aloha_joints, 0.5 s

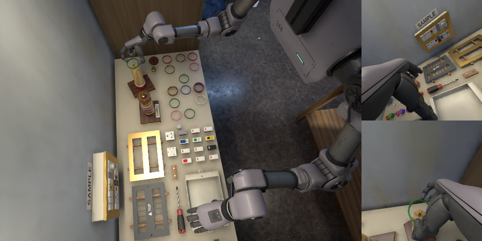R joints 3 19 100 16 -58 52, 540 -357 233, 27 44 -86, 80 -60 -6, 32, tips 15 15 113, 24 78 113, 5 45 63, -12 43 56, -28 40 51. L joints -9 25 121 18 -73 13, 433 359 258, 0 0 -100, -100 0 0, 96, tips 15 12 123, 26 -105 124, 5 -106 125, -16 -106 122, -40 -102 103. Torso joints 720. Base. Camera 505 304 1062, -11 -34 -93, -95 30 0
[-0.156, 0.440, 2.110, 0.315, -1.272, 0.231, 1.00, 0.015, 0.012, 0.123, 0.026, -0.105, 0.124, 0.005, -0.106, 0.125, -0.016, -0.106, 0.122, -0.040, -0.102, 0.103, 0.047, 0.330, 1.742, 0.276, -1.015, 0.911, 0.33, 0.015, 0.015, 0.113, 0.024, 0.078, 0.113, 0.005, 0.045, 0.063, -0.012, 0.043, 0.056, -0.028, 0.040, 0.051, 0.720, 0.000, 0.000, 0.000]

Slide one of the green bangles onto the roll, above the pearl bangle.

[-0.156, 0.439, 2.110, 0.314, -1.272, 0.230, 1.00, 0.015, 0.012, 0.123, 0.026, -0.105, 0.124, 0.005, -0.106, 0.125, -0.016, -0.106, 0.122, -0.040, -0.102, 0.103, 0.048, 0.300, 1.510, 0.361, -0.781, 0.824, 0.17, 0.017, 0.031, 0.110, 0.023, 0.063, 0.108, 0.005, 0.045, 0.063, -0.012, 0.043, 0.056, -0.028, 0.040, 0.051, 0.720, 0.000, 0.000, 0.000]
